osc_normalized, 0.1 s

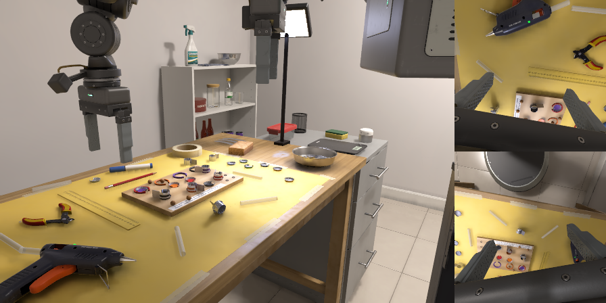R 315 46 326, 0 0 -100, 0 100 0, 110. L 607 113 184, 0 0 -100, 88 -47 0, 110. Base. Camera 237 648 357, 24 -93 -28, -97 -24 0

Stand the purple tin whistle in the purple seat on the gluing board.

[0.000, 0.000, 0.000, 0.000, 0.000, 0.000, -1.00, 0.000, 0.000, 0.000, 0.000, 0.000, 0.000, -1.00, 0.136, 0.003, 0.085]
